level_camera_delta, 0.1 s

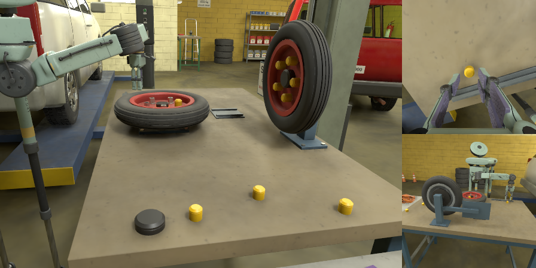R -291 294 1412, 0 100 0, -14 0 -99, 38. Base. Camera 357, 1 35 93, 100 -3 0

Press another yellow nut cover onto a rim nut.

R501511500500501500500 B500500500
